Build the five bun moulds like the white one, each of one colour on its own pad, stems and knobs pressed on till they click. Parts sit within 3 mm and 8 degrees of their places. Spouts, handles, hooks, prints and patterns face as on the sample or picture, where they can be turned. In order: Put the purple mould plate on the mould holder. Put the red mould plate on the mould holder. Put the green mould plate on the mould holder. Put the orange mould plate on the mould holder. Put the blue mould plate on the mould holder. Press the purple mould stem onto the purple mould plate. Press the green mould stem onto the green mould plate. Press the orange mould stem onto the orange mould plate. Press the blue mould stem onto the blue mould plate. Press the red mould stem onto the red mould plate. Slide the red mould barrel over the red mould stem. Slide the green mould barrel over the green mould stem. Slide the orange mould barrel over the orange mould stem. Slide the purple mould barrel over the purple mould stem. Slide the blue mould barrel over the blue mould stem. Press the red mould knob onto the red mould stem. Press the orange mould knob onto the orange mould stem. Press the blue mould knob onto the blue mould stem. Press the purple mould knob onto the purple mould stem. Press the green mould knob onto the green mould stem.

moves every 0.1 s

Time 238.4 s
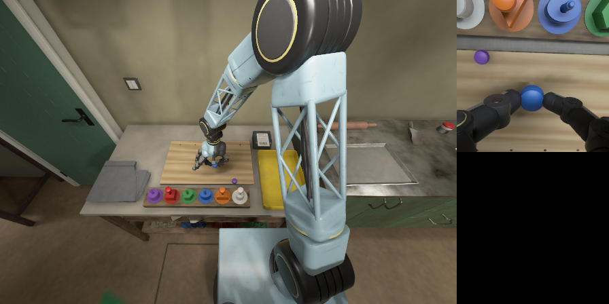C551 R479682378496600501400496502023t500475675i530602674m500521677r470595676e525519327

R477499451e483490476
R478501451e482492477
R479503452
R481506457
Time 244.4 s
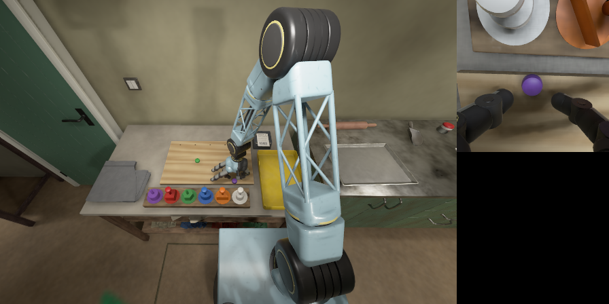C551 R508710376497600500400497502044t500465675i530625657m500532678r470624657e532531345

R499505499t500501500
R498511498t500502500i500499501m500496500r500499501
R498516499t500501500i500500499m500500501r500501500
R500517499t500502500i500499501m500496500r500499500
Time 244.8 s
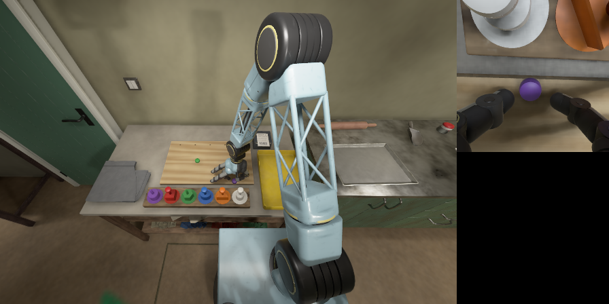C551 R507714376497600500400497502041t500466675i530624658m500531678r470624657e529534348

R501514499t500500501i500501499m500501500r500500499
R500509500r500501499
R500505500t500499500m500502500
hold
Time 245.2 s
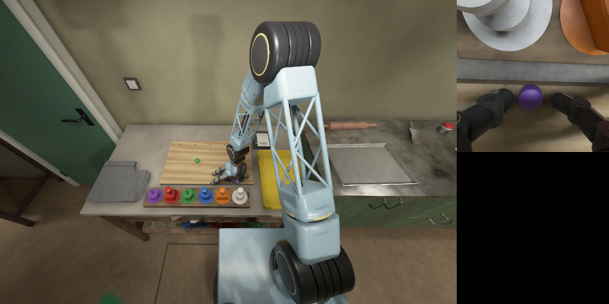C551 R507718376497600500400497502042t500466676i530625657m500531678r470622660e528538351

hold
R500499500
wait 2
Rt500503500m500497500r500502498
Rt500507500m500493500
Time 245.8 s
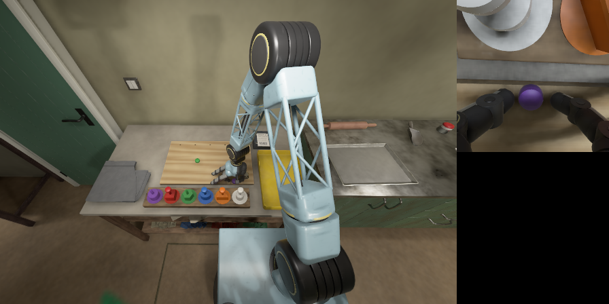C551 R507718376497600500400497502042t500466676i530625657m500531678r470623659e527538351

Rt500510500m500490500
Rt500511500m500490500r500502498
Rt500505499i500498502m500492498r500501499
Rt500511496i500493506m500481493r500498502
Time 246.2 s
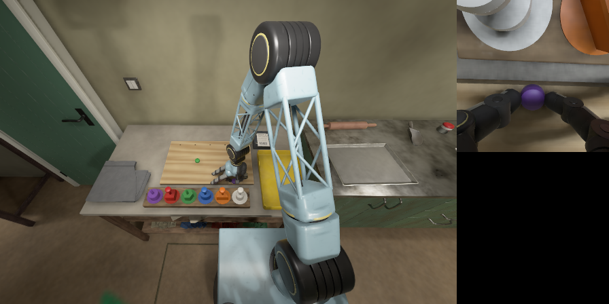C551 R507718376497600500400497502025t500474676i530624658m500523678r470622660e527537351

Rt500519492i500493506m500470486r500495504
Rt500520492i500492506m500469486r500492506
R500498500t500522492i500492506m500469486r500492506
R500491500i500492506r500495503
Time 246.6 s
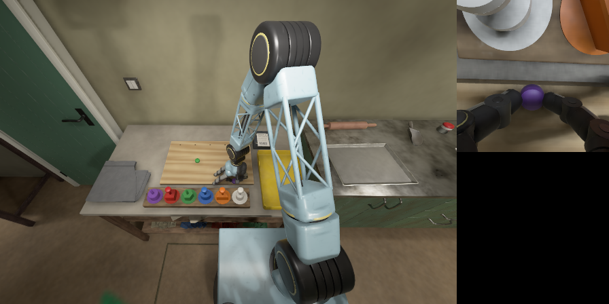C551 R507718376497600500400497502022t500475675i530615665m500521677r470610669e528537351

R499480499i500492505r500499501
R496466498i500492505r500501499
R492456498i500492505
R485451497i500492505r500502499e507468462
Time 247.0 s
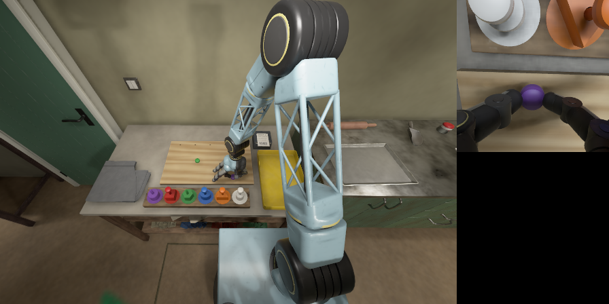C551 R505702375497600500400497502022t500476675i530604672m500521677r470605672e532528341

R476452495
R465458493
R458465491
R452475490
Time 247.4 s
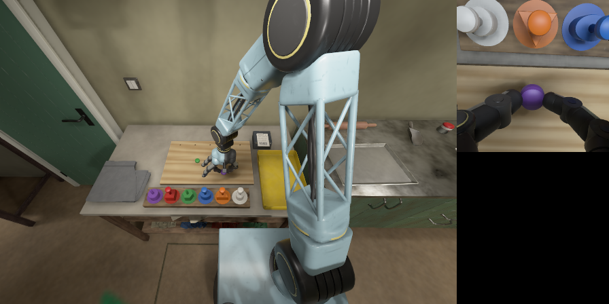C551 R492687373497600500400497502022t500476675i530600675m500521677r470608670e529518326

R448483489
R446491489
R446496488
R446499488
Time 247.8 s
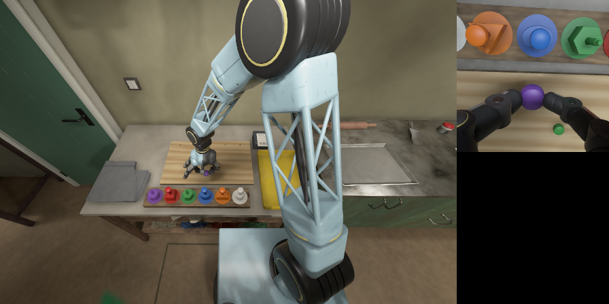C551 R467682368497600500400497502022t500476675i530599675m500521677r470608670e519518322

R445499488
R445500488
R445500488
R446500488
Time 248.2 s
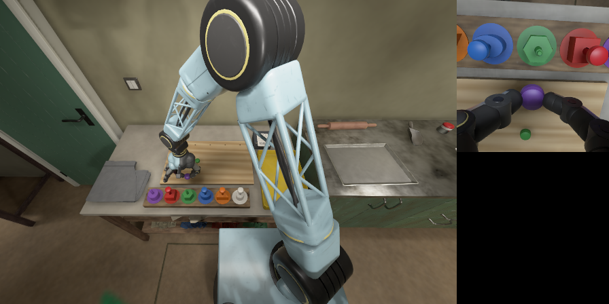C551 R446682363497600500400497502022t500476675i530599675m500521677r470608670e507522322

R446500489
R446500489
R445500488
R445500488501501501500
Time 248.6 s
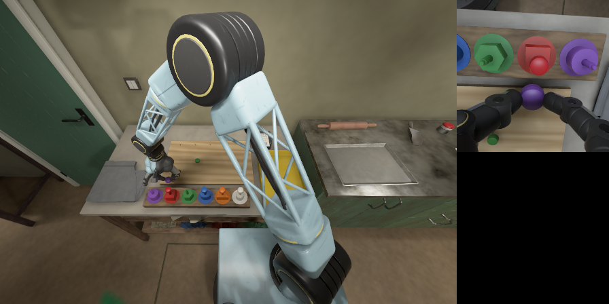C551 R420682358497600500400497503022t500476675i530599675m500521677r470608670e494528322

R446501488
R449503489e468518494
R454506490
R467509493
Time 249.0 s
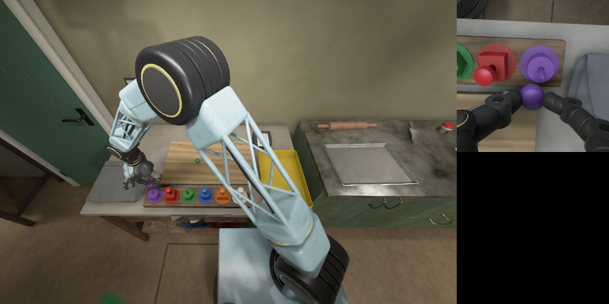C551 R399684354497600500400497503022t500476675i530599675m500521677r470608670e481535320

R483511496
R495507499
R499502500
hold
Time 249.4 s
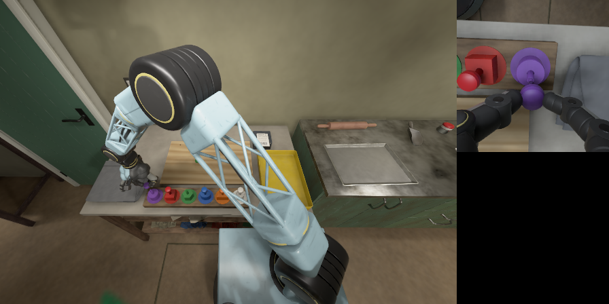C551 R396686354496600500400496503022t500476675i530599675m500521677r470608670e477538320

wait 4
R501499500
hold
hold
hold
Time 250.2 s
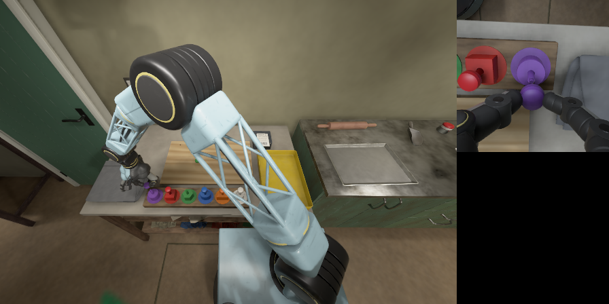C551 R397686354496600500400496503022t500476675i530599675m500521677r470608670e477538320

R501506499
R501512498
R501517498
R500518499
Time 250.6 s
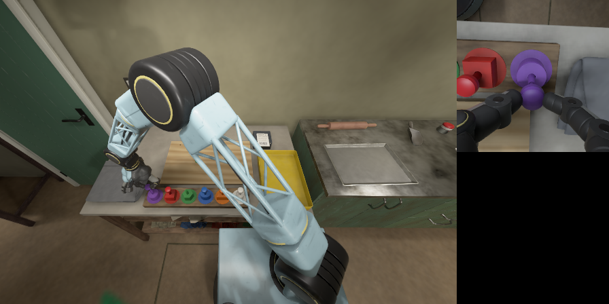C551 R397691353496600500400496503022t500476675i530599675m500521677r470608670e475540321

R500515500
R501511500
R501508500
R500507500
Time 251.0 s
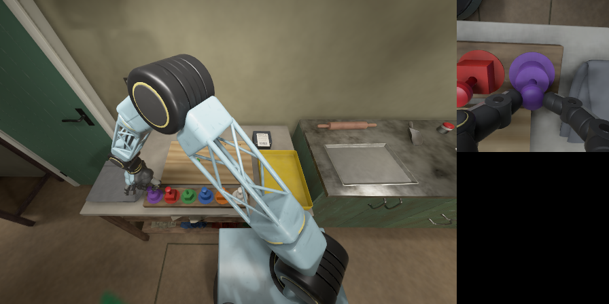C551 R397696353496600500400496503022t500476675i530599675m500521677r470608670e473543322

hold
R501502500
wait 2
R501505500
R501508500
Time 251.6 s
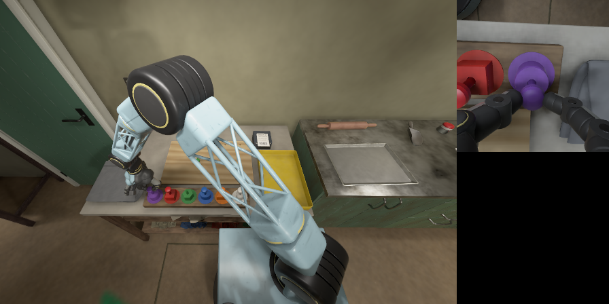C551 R397697353496600501400496503022t500476675i530599675m500521677r470608670e473544322

R501511499499500499500
R501513499
R501513500
hold
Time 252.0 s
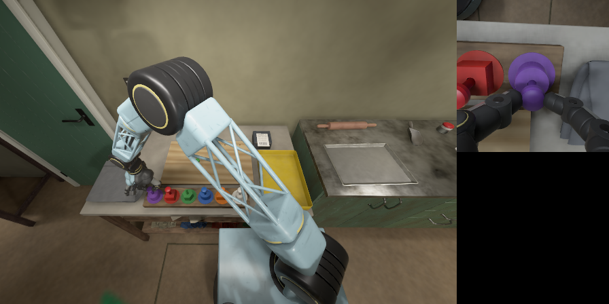C551 R396697353496600500400496503022t500476675i530599675m500522677r470608670e472544323

R501512499
hold
R501511499t500515494m500475490
R501505500t500505499m500491498
R500500500t500499500m500499500
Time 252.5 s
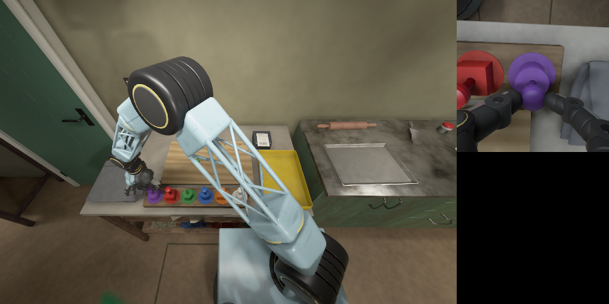C551 R397697353497600500400497503024t500476675i530599675m500523677r470608670e472544323

R500499500m500501500
Rt500499500
hold
Rt500497500m500502500
Rt500493500i500508495m500507500r500505496
Rt500492500i500515491m500508500r500509494
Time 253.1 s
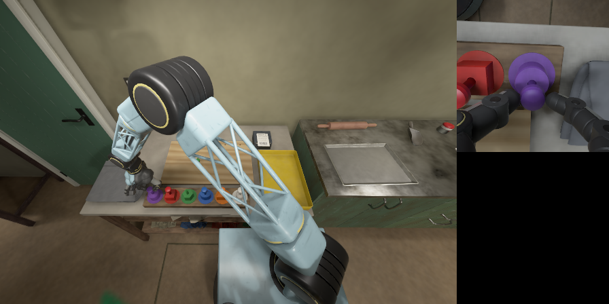C551 R397697353497600500400497503032t500472675i530601674m500527677r470609670e473544323

Rt500495500i500519487m500505500r500513490
R501499500r500511491
R504493504t500497500i500509492m500502500r500508493
R509486510i500509492
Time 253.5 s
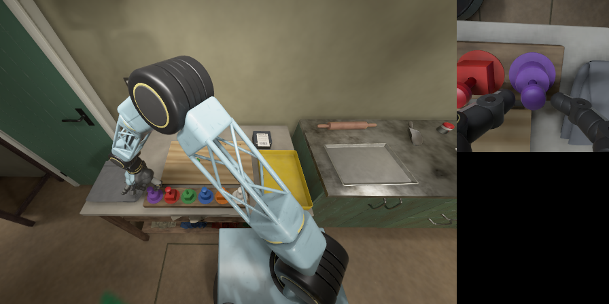C551 R398696354497600500400497503042t500466675i530616664m500532678r470622659e474543323

R519485522500501500500i500509492
R529490534500502500500i500508493
R535496542500503500500i500505496
R537498545
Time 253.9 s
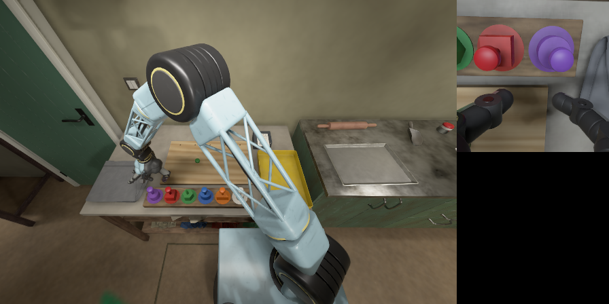C551 R408692366497600500400497506045t500464675i530624658m500533678r470624657e482540328

R537499544500502500500
R537500545500503500500
R537500545500503500500
R538500545500503500500
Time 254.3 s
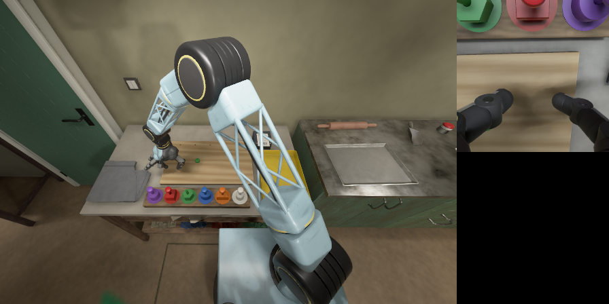C551 R422691383496600500400496509045t500464675i530625657m500533678r470624657e492540337

R538501544
R537503544501502500500
R535509543501503500500
R534517541
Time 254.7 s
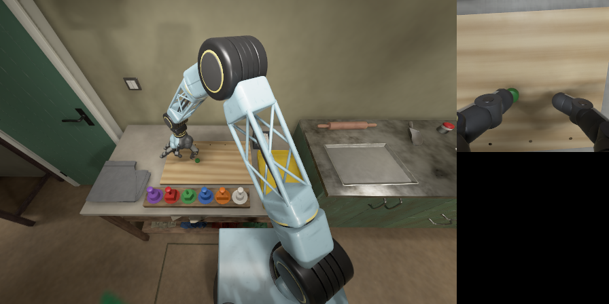C551 R440693403496600501401496513045t500464675i530625657m500533678r470624657e501543346

R528529534500502500500
R520536525500502500500
R511533512
R504524504
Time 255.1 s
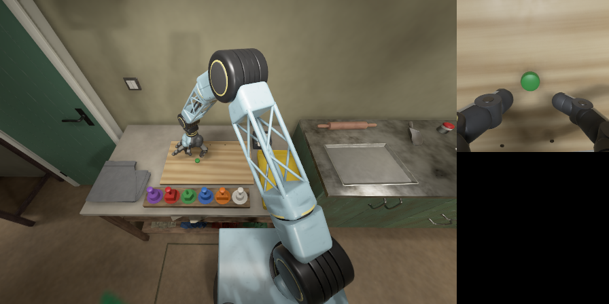C551 R449706414496600500401497515045t500464675i530625657m500533678r470624657e504552355

R501512500
R500504499
hold
hold
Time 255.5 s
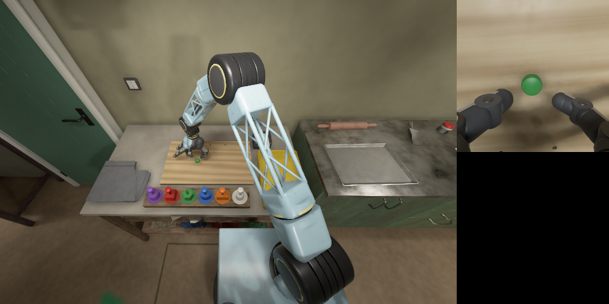C551 R449709414496600500401496515045t500464675i530625657m500533678r470624657e503554356

hold
hold
R499500500
hold
hold
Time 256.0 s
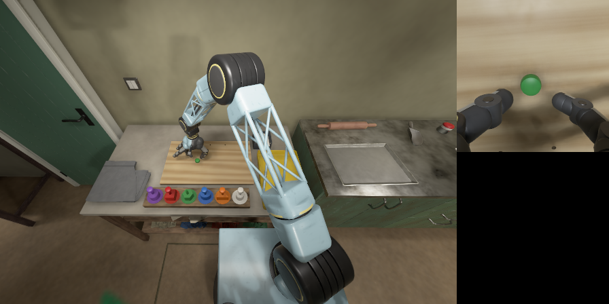C551 R449709414496600500401496515045t500464675i530625657m500533678r470624657e503554356

hold
R500506499t500501500m500499500
R500512499t500502500i500499501m500497500
R500517500500501500500t500506499i500496503m500490498r500495504
R500518500t500500501i500499500m500499500r500501500
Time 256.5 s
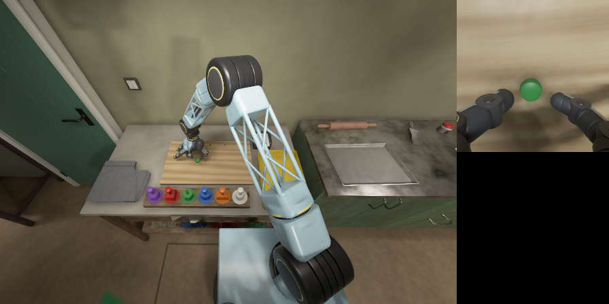C551 R449714414496600500401496515040t500466675i530623658m500530677r470623658e502557358

R500515500t500499501i500501499m500503501
R500510500
hold
R501501500
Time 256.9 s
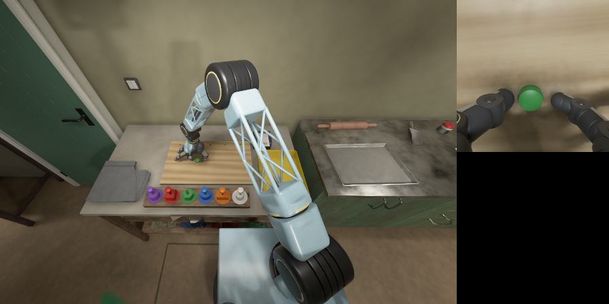C551 R449718414497600500401496516043t500466676i530625657m500532678r470624657e500560359

hold
hold
R500500500500499500500t500502500m500498500
Rt500506500m500495500
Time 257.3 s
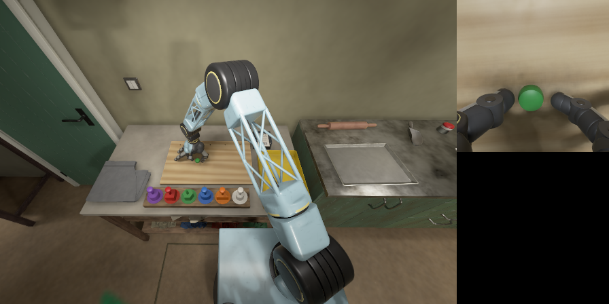C551 R449718414497600500401497515041t500466676i530624657m500531678r470624657e500560359

Rt500509500m500491500
Rt500511500m500490500
R500500500500501500500t500503499m500497499
Rt500509497i500496504m500486495r500496504
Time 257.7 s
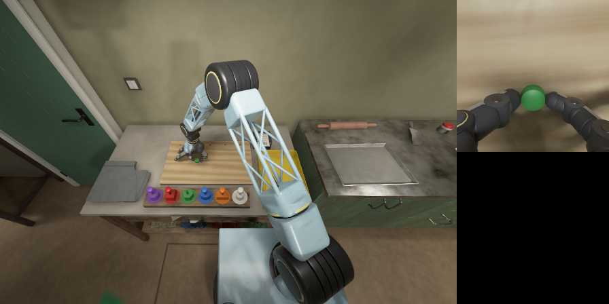C551 R449718414497600500401497516027t500474676i530624657m500525678r470624657e500560359

Rt500517493i500493506m500474489r500493506
Rt500522491i500493506m500468486r500493506
R501498500i500492506r500492506
R501490500i500492506r500492506
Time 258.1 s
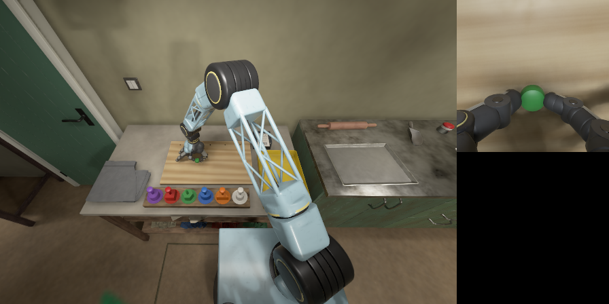C551 R449718414497600500401497516023t500475675i530617664m500522677r470617664e500560359

R500480499500501500500i500492506r500492506
R500466497500502500500i500492505r500492505e503476484
R500457492500503500500i500492505r500492505e505469479
R499451486500505500500
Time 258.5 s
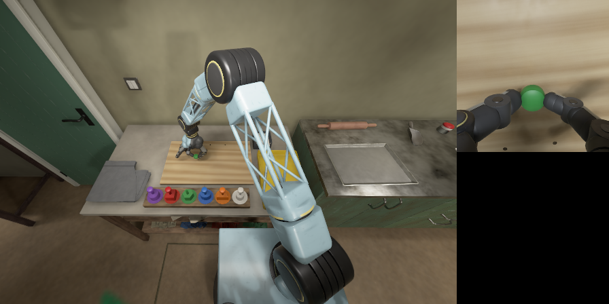C551 R449703412496600501402496519023t500475675i530606671m500522677r470606671e502551353

R498451479500506500500i500494503r500493504
R498456469500508499500
R497463460500509499500i500496502
R497473453499511500500i500495502r500497501
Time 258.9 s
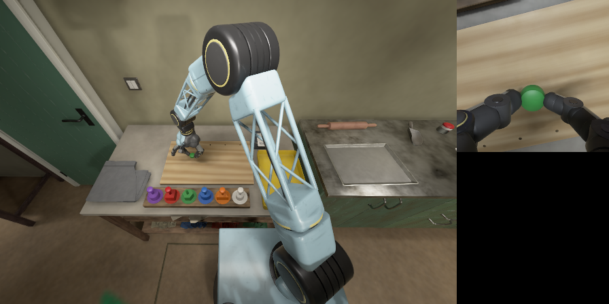C551 R447686398497600502405496531023t500475675i530600674m500522677r470600674e504535339

R497482449499512500500
R497491447499512500500
R497497445499512499500i500497501r500497501
R497501445500512499500
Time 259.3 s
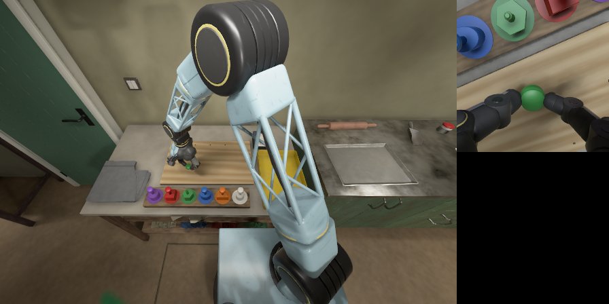C551 R446683375497600502412496548023t500475675i530595676m500522677r470596676e502525325

R497502445500511500500
R496503447499511500500
R498505453499510500500
R498509468500507499500
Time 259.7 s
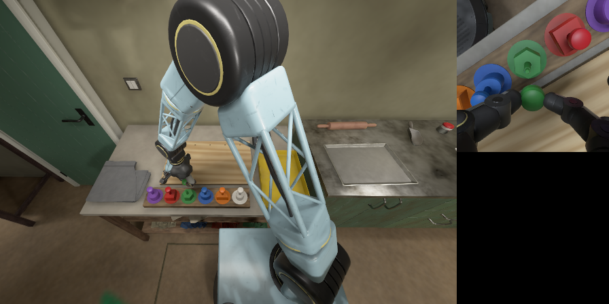C551 R444684354497600503421496561023t500475675i530594676m500522677r470595676e498520312

R499511483500504500500
R500508494
R501503499499500500500
hold
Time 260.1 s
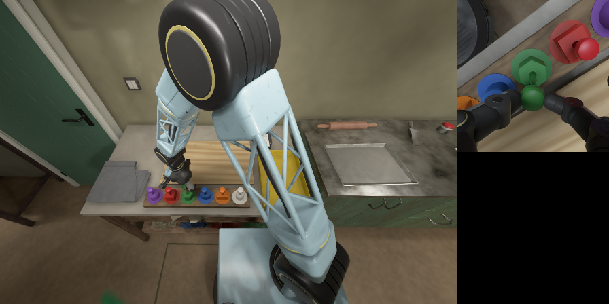C551 R444687352497600503422496562023t500475675i530594676m500522677r470595676e496521311

R500500500
hold
hold
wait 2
R501500501
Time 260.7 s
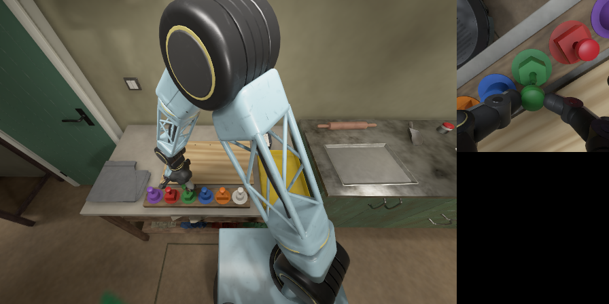C551 R444687352497600503422496562023t500475675i530594676m500522677r470595676e496521311

hold
hold
hold
R499506500
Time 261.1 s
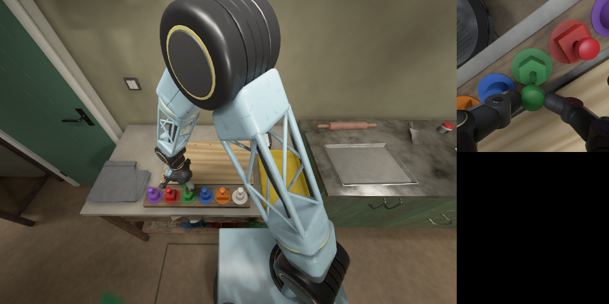C551 R444687352497600503422496562023t500475675i530594676m500522677r470595676e496521311

R498512500
R499517501
R500517501
R500515500
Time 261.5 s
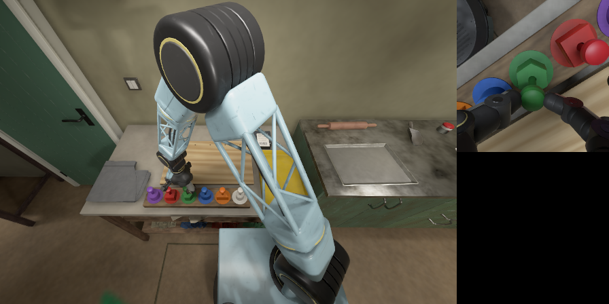C551 R444694352497600502422496562023t500475675i530594676m500522677r470595676e492525315

R500511500
R500509500
R500507500
hold
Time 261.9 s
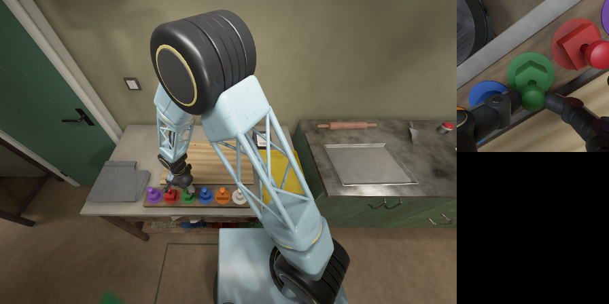C551 R443697352497600503422496562023t500475675i530594676m500522677r470595676e489527316

R500502500
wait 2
R501505500
R501508499
R501511499
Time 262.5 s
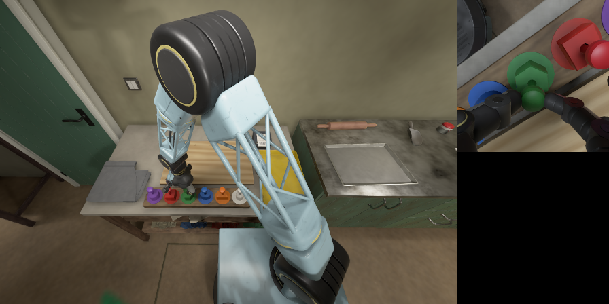C551 R443698353497600503422496562023t500476675i530594676m500523677r470595676e489527317

R501514499
hold
hold
hold
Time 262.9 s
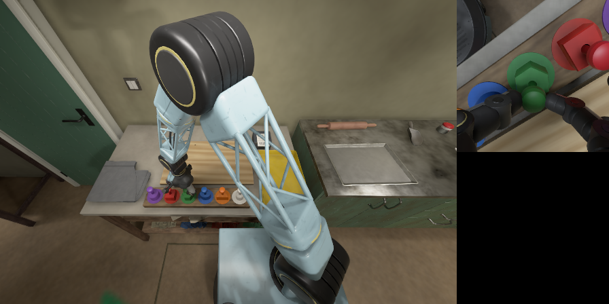C551 R443698353497600503422496562024t500476674i530594676m500523676r470595676e489528317

R500505500t500510497m500483495
R500500500t500500501m500499500
R500500500t500499500m500501500
R500500500
Rt500500499
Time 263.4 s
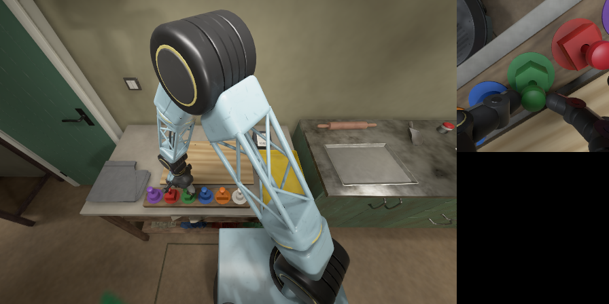C551 R443698352497600503422496562028t500474675i530594676m500525677r470595676e489527316

Rt500499500m500501500
Rt500497500m500503500
Rt500496500m500504500
Rm500502500
R500498500i500507497r500507497
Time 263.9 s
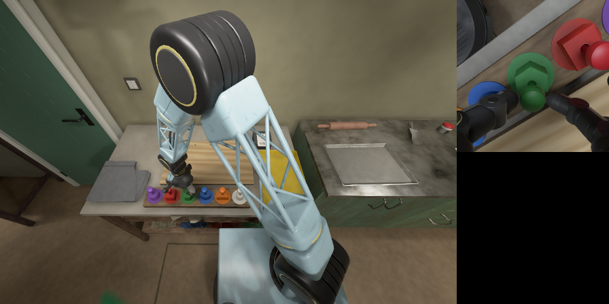C551 R443698352497600503422496562034t500471675i530594676m500528677r470595676e489527317

R501491500t500494501i500516491m500505501r500516491
R501481500t500491501i500517491m500509501r500517490
R500468502500497500500t500488501i500516490m500512501r500516489
R500459506499494499500t500487501i500513491m500512501r500513490
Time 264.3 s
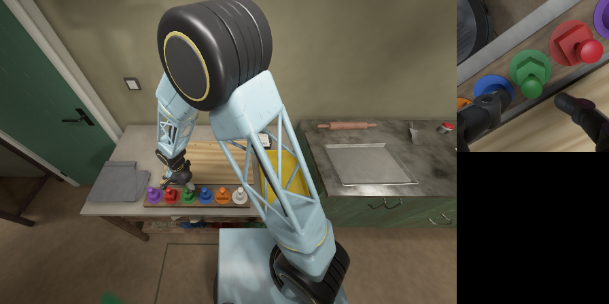C551 R444688353497600503420496560054t500461676i530614665m500538678r470615664e494523313

R500456515499489498500t500487500i500512491m500512500r500510492
R500459523499484498500t500488500m500510500r500507495
R500463531498483498500t500492500i500504496m500507500
R500467534498484499500r500502499e515497507
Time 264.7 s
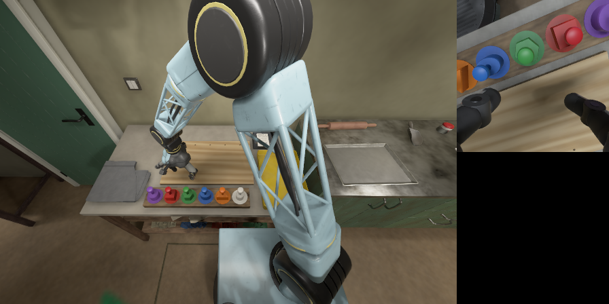C551 R444671363499600500409499541077t500449676i530623658m500549678r470625657e504518312

R500474528499488499500i500501499e510499505
R500483518499492499500e506500504
R500492509
R500498504500499500500r500502498
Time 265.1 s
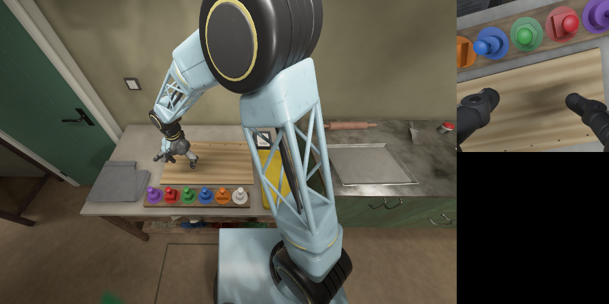C551 R444664370500600499405500532079t500448676i530625657m500550678r470623658e508517314

hold
hold
hold
hold
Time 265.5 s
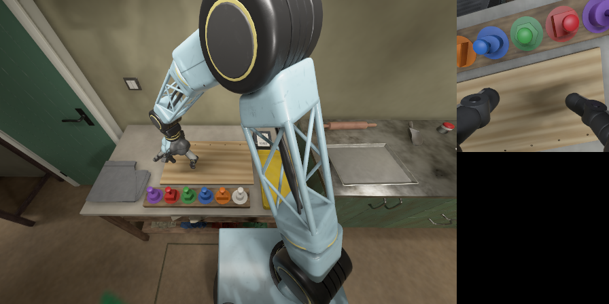C551 R444665370500600499405500532079t500448676i530625657m500550678r470623659e507517314

hold
hold
hold
hold
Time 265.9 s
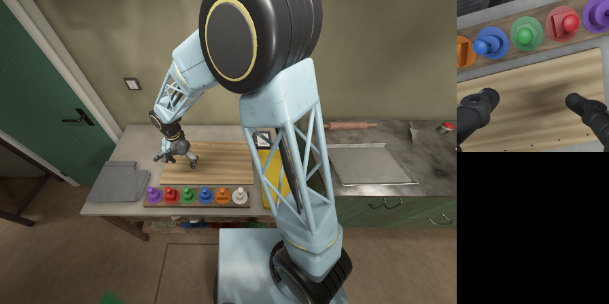C551 R444665370500600499405500532079t500448676i530625657m500550678r470623659e507517314

done
